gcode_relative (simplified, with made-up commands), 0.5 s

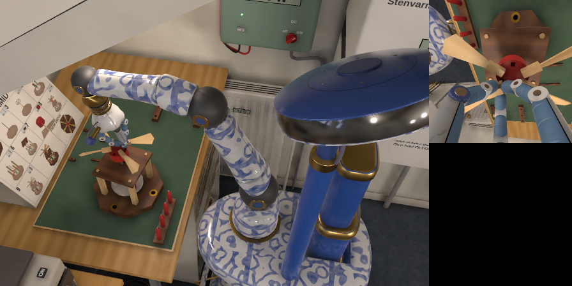R 479 -62 1051, -19 -6 -98, 75 -66 -10, 8, tips 0 -12 147, 9 5 146, -12 7 147. Base. Camera 52 721 2062, 12 -63 -77, -98 -19 0

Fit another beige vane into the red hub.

G91 G1 X-1.1 Y-0.1 Z-5.5 A0.0 B0.0 C0.0 S0.0
